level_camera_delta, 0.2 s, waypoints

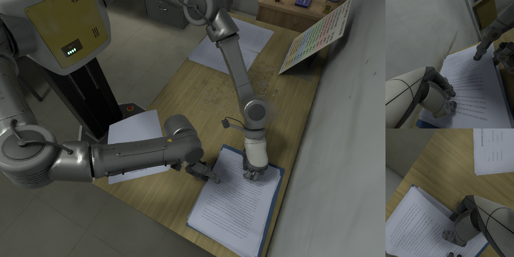R 67 711 238, 77 49 -40, -43 87 22, 4, tips 16 36 134, 17 65 135, 7 47 80, -11 43 71. L 189 736 280, 1 100 -5, -18 5 98, 9, tips 16 -38 134, 25 -63 135, 7 -63 135, -10 -44 71. Base. Camera 761, 0 85 53, 100 0 0

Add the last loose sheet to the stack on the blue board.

R502497500509500517502t500499500i500501500m500500499r500500500 L500500500500500500498t500498499i500502499m500502499r500500500 B500499500
